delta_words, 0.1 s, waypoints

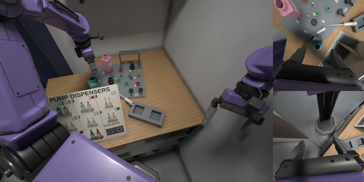R 274 388 135, -22 88 -42, -89 0 46, 94. L -239 455 500, 0 100 0, 49 0 -87, 80. Base. Head 28 54. Camera 700, 0 81 59, 100 0 0

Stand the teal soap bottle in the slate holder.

R right 1 tipaway 0 L left 24 down 45 near 11 ccw 12 open 1 B500500500
